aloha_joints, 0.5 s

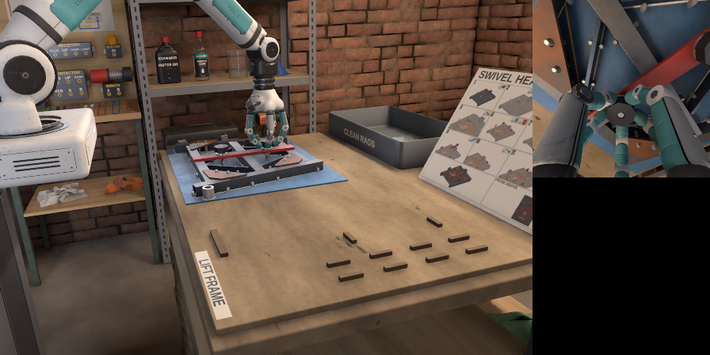R joints -24 42 89 0 49 -64, 606 242 71, 0 0 -100, 4 100 0, 32, tips 0 -24 146, 22 -9 145, 14 19 146, -13 20 146, -24 -7 146. Torso joints 694. Base. Camera 256 -935 394, 27 91 -33, 95 -30 -4
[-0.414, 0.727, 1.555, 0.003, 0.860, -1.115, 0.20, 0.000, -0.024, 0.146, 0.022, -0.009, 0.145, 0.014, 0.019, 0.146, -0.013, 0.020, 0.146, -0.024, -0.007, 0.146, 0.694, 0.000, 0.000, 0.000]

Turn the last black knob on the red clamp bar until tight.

[-0.414, 0.728, 1.552, 0.002, 0.867, -0.091, 0.11, 0.000, 0.004, 0.129, -0.013, 0.006, 0.119, -0.009, -0.011, 0.118, 0.007, -0.013, 0.118, 0.015, 0.003, 0.117, 0.694, 0.000, 0.000, 0.000]
